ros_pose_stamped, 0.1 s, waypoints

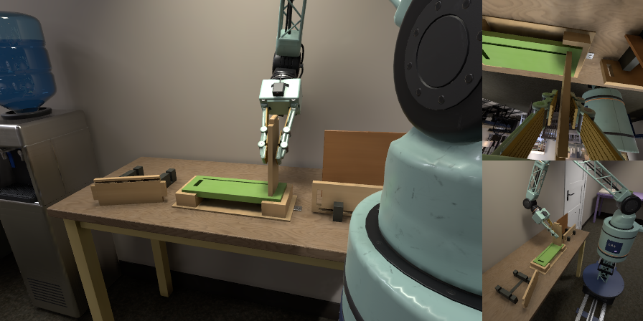R 326 -453 166, -1 75 -66, -100 0 1, 27. Camera 168 299 431, 30 -89 -34, -95 -30 -5
pose: {position: {x: 0.3261, y: -0.4531, z: 0.1656}, orientation: {x: -0.645, y: 0.645, z: 0.293, w: 0.287}}
gripper: {position: 0.0271}

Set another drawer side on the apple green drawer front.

pose: {position: {x: 0.3256, y: -0.4532, z: 0.1782}, orientation: {x: -0.646, y: 0.646, z: 0.291, w: 0.285}}
gripper: {position: 0.0531}
